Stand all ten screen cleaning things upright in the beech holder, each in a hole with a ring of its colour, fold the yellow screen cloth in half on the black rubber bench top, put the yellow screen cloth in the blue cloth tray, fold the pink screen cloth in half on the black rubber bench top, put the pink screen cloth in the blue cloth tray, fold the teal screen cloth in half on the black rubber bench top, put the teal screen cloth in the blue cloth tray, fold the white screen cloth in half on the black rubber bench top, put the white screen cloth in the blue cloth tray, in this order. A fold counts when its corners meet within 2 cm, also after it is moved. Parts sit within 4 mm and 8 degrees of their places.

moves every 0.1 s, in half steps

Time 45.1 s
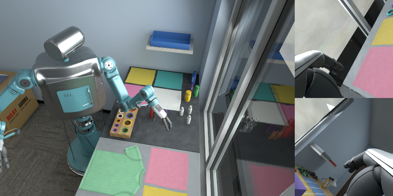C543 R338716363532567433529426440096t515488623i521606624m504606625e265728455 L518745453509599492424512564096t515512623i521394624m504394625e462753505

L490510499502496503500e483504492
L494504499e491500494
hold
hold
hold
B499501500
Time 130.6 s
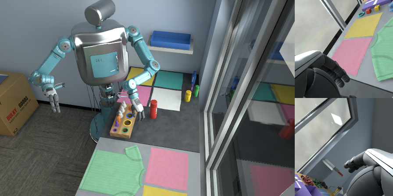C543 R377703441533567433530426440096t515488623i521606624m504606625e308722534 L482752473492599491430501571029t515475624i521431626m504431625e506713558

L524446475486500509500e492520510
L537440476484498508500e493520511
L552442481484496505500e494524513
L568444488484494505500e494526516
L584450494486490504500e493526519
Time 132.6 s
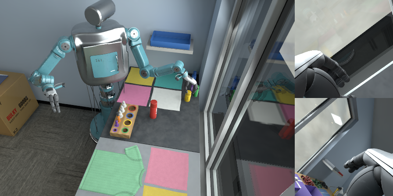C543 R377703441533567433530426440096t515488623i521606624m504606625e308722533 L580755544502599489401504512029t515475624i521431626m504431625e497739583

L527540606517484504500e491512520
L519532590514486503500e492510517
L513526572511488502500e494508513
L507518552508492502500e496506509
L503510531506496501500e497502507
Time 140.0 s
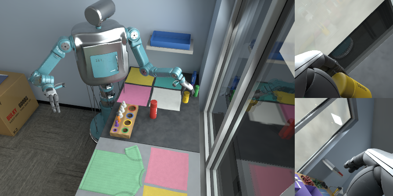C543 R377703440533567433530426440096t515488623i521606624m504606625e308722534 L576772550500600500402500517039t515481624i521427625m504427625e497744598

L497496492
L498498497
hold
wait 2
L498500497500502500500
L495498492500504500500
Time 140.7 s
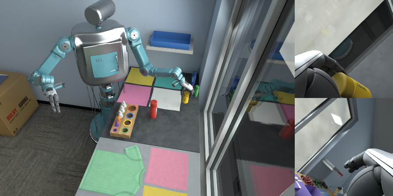C543 R377703440533567433530426440096t515488623i521606624m504606625e308722534 L575771549500600500402500519039t515481624i521427625m504427625e497744598

L490498480500506500500
L485496472500508500500
L478494462500512500500
L472492452500518500500
L467492440501522502500
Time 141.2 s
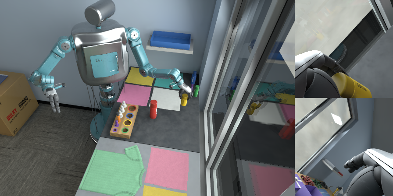C543 R377703441533567433530426440096t515488623i521606624m504606625e308722534 L570770539501600501405500530039t515481624i521427625m504427625e496743595

L462492432499522503500e508492483
L457490425498524501500e516490488
L454490423500526500500
L450490421498528501500
L446492423498526501500
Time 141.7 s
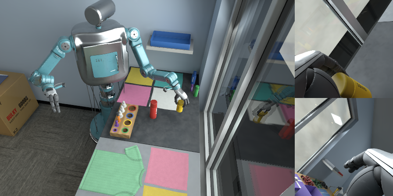C543 R377703440533567433530426440096t515488623i521606624m504606625e308722533 L559767519500600500414500551039t515481624i521427625m504427625e498741589

L441494426498526501500e507488477
L438496428500524500500e509488480
L439498430500524500500e501488476
L436496429498524501500e503486472
L436496432498524501500e502486473
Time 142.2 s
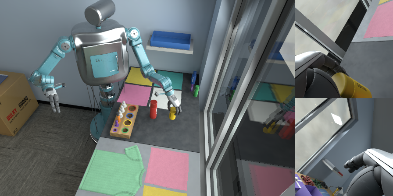C543 R377703440533567433530426440096t515488623i521606624m504606625e308722534 L543766499500600500427500569039t515481624i521427625m504427625e499737582

L436498436500522500500e503484472
L429498443500522500500e502486477
L423498457500522500500e495494484
L416498472498522501500e495500496
L411498483498520501500e489506502
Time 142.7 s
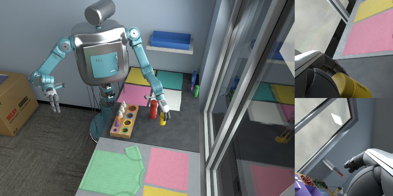C543 R377703440533567433530426440096t515488623i521606624m504606625e308722533 L523766487500600500442500582039t515481624i521427625m504427625e498735577

L408502489498518501500e493506504
L405502492500518500500t500485497i499510498m501506498e494504502
L406502493500518500500e498500501
L405502496501518502500e496500498
L408502504501516502500e490504499
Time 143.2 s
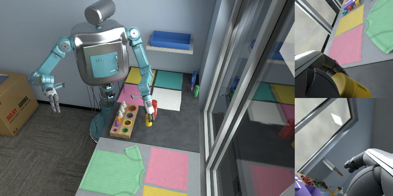C543 R377703440533567433530426440096t515488623i521606624m504606625e308722534 L499766485500600500456500590039t515481624i521427625m505427625e497736577

L409500510501516502500e493504500
L409500517501514502500e493506504
L411502523501510502500e499502503
L413504524501510502500e492504503
L422502523501508502500e493502500
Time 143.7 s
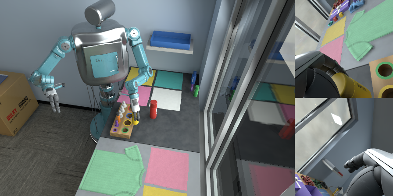C543 R377703440533567433530426440096t515488623i521606624m504606625e308722533 L475767489500600501466499594039t515481624i521427625m505427625e495737577

L430504521501508502500e495500496
L445506518500506500500e493502497
L461508513500504500500
L472510508501504502500
L486512504
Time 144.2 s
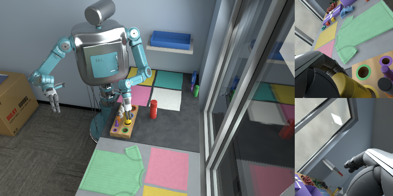C543 R377703441533567433530426440096t515488623i521606624m504606625e308722533 L463769493499600501471499596039t515481624i521427625m505427625e492738577

L496512500
hold
hold
hold
L500502500
L501504497
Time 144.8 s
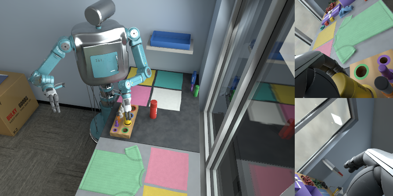C543 R377703440533567433530426440096t515488623i521606624m504606625e308722533 L463770492499600501471498596039t515481624i521427625m505427625e492738578

L501508497499500498500
L499508498
L500508500
L500508500
L500510500
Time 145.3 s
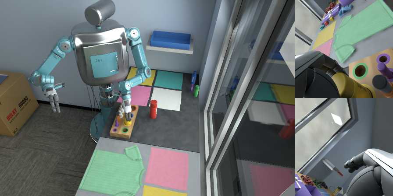C543 R377703440533567433530426440096t515488623i521606624m504606625e308722533 L463773492500600501471499596039t515481624i521427625m505427625e492739578

L500512500
L500512500
L500512500
L500512500
L500512500
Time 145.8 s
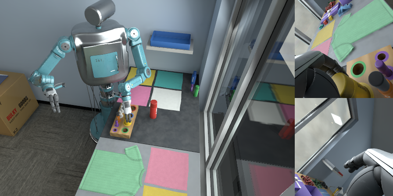C543 R377703440533567433530426440096t515488623i521606624m504606625e308722533 L463776492500600501471499596039t515481624i521427625m505427625e491739579

L498510501
L498510501
L500512500
L502512499
L500510500
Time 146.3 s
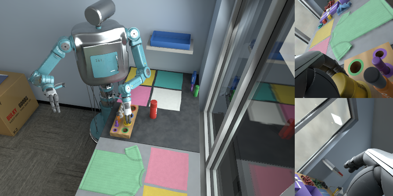C543 R377703440533567433530426440096t515488623i521606624m504606625e308722533 L463779492500600501471499596039t515481624i521427625m505427625e491740579

L500510500
L500510500t502484498m500506499
L501512502
L500500500
hold
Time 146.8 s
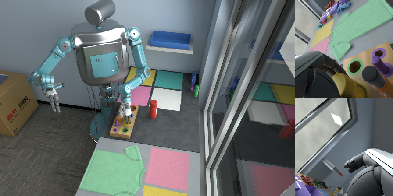C543 R377703441533567433530426440096t515488623i521606624m504606625e308722533 L463779492500600501471499596039t515481624i521427625m504427625e490740580

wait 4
Lt500491498i500505499m500503499
Lt500499500i500501500m500501500
Lt500501500i500499500m500499500
Lt500501500i500498500m500498500
Lt500502500i500498500m500497500
Lt500502500i500497500m500497500
L503500501t500507500i500492500m500492500
Lm500492500
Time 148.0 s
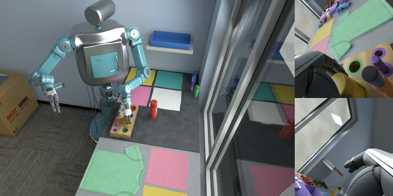C543 R377703440533567433530426440096t515488623i521606624m504606625e308722533 L463780492500600501471499596046t515485624i521424625m504424626e491740580

Li500494500
Lt500502500
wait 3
Lt500499500
hold
hold
L500496500
L500490500
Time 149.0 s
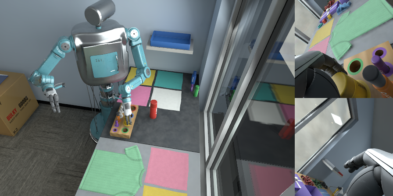C543 R377703440533567433530426440096t515488623i521606624m504606625e308722533 L463779492500600501471499596058t515490624i521417625m504416625e491740580

L500480500
L500472500
L500462500
L503456498500498500500
L513454494500496500500
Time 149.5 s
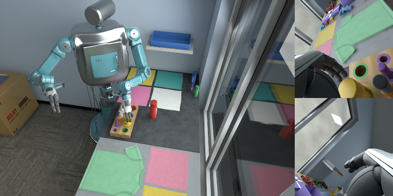C543 R377703440533567433530426440096t515488623i521606624m504606625e308722533 L464771492500600501470499595058t515490624i521417625m504416625e491739578

L529454489498492501500
L550462482498486501500
L567474479500480500500
L578484481500480500500
L583490485499482498500
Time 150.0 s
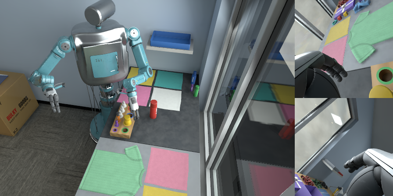C543 R377703440533567433530426440096t515488623i521606624m504606625e308722533 L475763488499600500460500591058t515490624i521417625m504416625e495736575

L581496494499484498500e534488505
L574498498500484500500
L564500500500486500500
L554502499500488500500
L544502498500492500500
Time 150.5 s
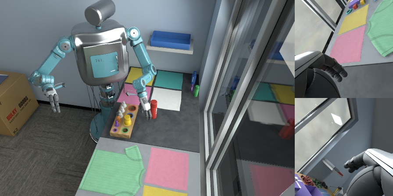C543 R377703440533567433530426440096t515488623i521606624m504606625e308722533 L494762488499600500447500585058t515490624i521417625m504416625e502733577

L535500499500494500500
L523500499
L512500500499498498500
L504500500
hold
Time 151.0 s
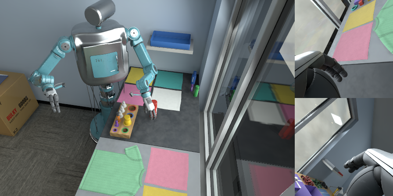C543 R377703440533567433530426440096t515488623i521606624m504606625e308722533 L501762488500600499444500583058t515490624i521417625m504416625e504733578

hold
L502500499500498500500
L512494497500496500500
L530486495497492499500
L552478493493488497500e504498500
L573470492491482496500e501500502
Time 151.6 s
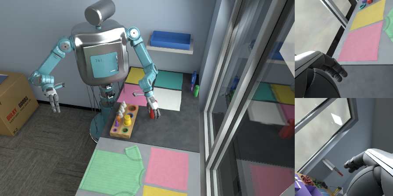C543 R377703440533567433530426440096t515488623i521606624m504606625e308722533 L509759487501600496438504578058t515490624i521417625m504416625e505732577

L594462495488476496500e503498501
L615456503488472496500e506496501
L634454514487468494500e507496503
L649456529487462494500e508496502
L658460547490458495500e509498504
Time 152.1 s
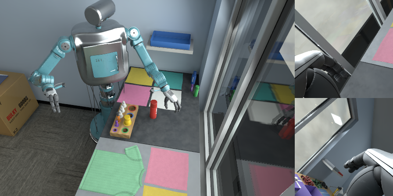C543 R377703440533567433530426440096t515488623i521606624m504606625e308722534 L543747491508599487419514556058t515490624i521417625m504416625e506731578

L663464567492456495500e509498504
L664474588492452495500e508498505
L658484608495450496500e507498507
L647500627500452500500e508500509
L632512641502452503500e508500509
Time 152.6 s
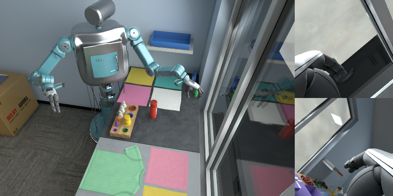C543 R377703441533567433530426440096t515488623i521606624m504606625e308722533 L583743519514598487403516517058t515490624i521417625m504416625e509730579

L615524648503452505500e506502510
L593532651504456507500e504502510
L572540648505460508500e504504510
L554546641506462510500e504504510
L536550628507466512500e503502508
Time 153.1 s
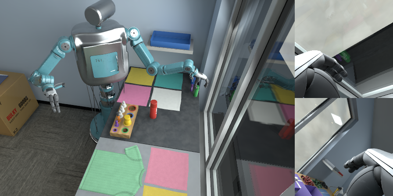C543 R377703441533567433530426440096t515488623i521606624m504606625e308722533 L602753558509599495402508481058t515490624i521417625m504416625e510731582

L521546612507472512500e500502507
L510542595506478510500e499502506
L503536576505482508500e499504506
L499528555504486507500e500502504
L498518534503492505500e501502502
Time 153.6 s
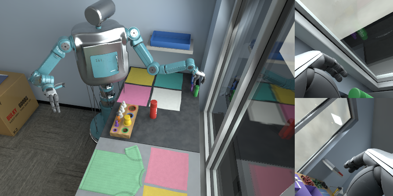C543 R377703440533567433530426440096t515488623i521606624m504606625e308722533 L603762579501600499406500465058t515490624i521417625m504416625e510732584

L501508516
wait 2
Li500501500m500501500
L500502500500498500500t500498500
L500506500t500493500i500505500m500502500
L499510498t500498500i500501500m500501500
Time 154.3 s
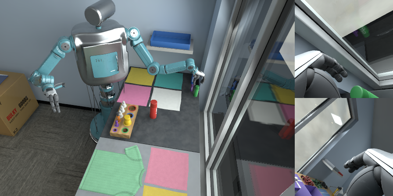C543 R377703440533567433530426440096t515488623i521606624m504606625e308722533 L603763580500600500407500464055t515488625i521418625m504417626e511732584

L499516498t500493500i500505500m500503500
L500524500t500501500i500499500m500502500
L500530500i500499500
L500534500i500499500
L502536499
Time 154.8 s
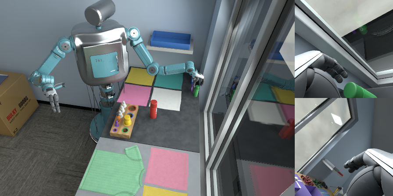C543 R377703440533567433530426440096t515488623i521606624m504606625e308722533 L603769580500600500407500464051t515486625i521420625m504420626e510733585

L500536500502500499500
L501532502
L500526500
L500520500
L500514500
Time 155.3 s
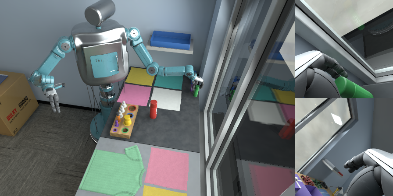C543 R377703440533567433530426440096t515488623i521606624m504606625e308722533 L603777580500600501407501464051t515486625i521420625m504420626e509734586

L500508500
hold
hold
L500500500t500497500i500503500m500503500
Lt500495500i500505500m500505500
Li500505500m500505500
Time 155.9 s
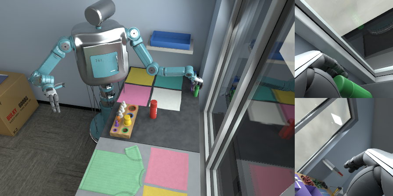C543 R377703440533567433530426440096t515488623i521606624m504606625e308722533 L603779580500600500407501464045t515484625i521423625m504423626e509734586

Lt500495500i500505500m500505500
Lt500496500i500505500m500505500
Lt500496500i500505500m500505500
Lt500496500i500505500m500506500
Lt500495500i500505500m500506500
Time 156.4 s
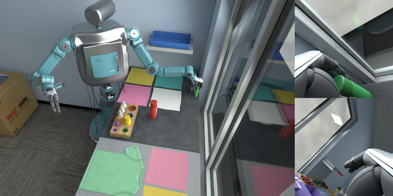C543 R377703440533567433530426440096t515488623i521606624m504606625e308722533 L603779580500600500407501464033t515478625i521430625m504430626e509734586

Lt500495500i500505500m500506500
Lt500498500i500502500m500506500
Lt500496499i500502499m500501499
Lt501490497i500505498m500502498
Lt501487497i500507498m500502498
Lm500504499
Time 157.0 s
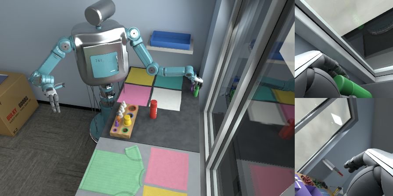C543 R377703440533567433530426440096t515488623i521606624m504606625e308722533 L603779580500600500407501464027t515475624i522432625m504433625e509734586

hold
hold
L500498500t500488497i499508498
L502494499m500504498
L498488497m500505498
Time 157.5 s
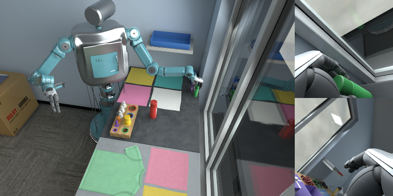C543 R377703440533567433530426440096t515488623i521606624m504606625e308722533 L603778580500600500407500464027t515475624i521433625m504433626e509734586

L496484493500502500500t501487497
L489486486500506500500
L482486478500508500500t501486497i499509498
L476486473500510500500t501485496i499510497
L474484469500512500500
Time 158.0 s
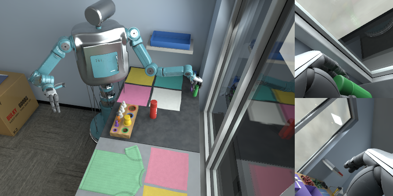C543 R377703440533567433530426440096t515488623i521606624m504606625e308722533 L600774575501600500405501468027t515475624i521433625m504433625e506735584

L469484465499516503500
L465486463499516503500i500510498
L465486463500516500500
L469486465500516500500
L472488468500514500500
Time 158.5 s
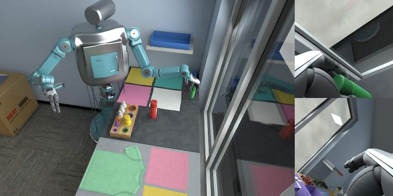C543 R377703440533567433530426440096t515488623i521606624m504606625e308722533 L592771566500600500402500482026t515475624i521433625m504433625e499737582

L477490472500512500500
L482492478500508500500
L485494484498506501500
L489496490498504501500
L494498494
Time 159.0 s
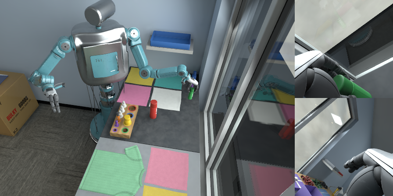C543 R377703440533567433530426440096t515488623i521606624m504606625e308722533 L587769561500600500401500490026t515475624i521433625m504433625e496738580

L498498497500502500500
hold
hold
hold
L498500497
L495500492500502500500
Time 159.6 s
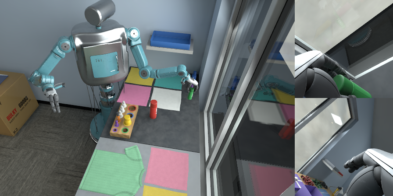C543 R377703441533567433530426440096t515488623i521606624m504606625e308722533 L587769560500600500400500491026t515475624i521433625m504433625e496738580

L489498483500506500500e497504507
L484496475500510500500e502508518
L478496465500514500500e501510521
L472496456500516500500e501508521
L466496446500520500500e504508521
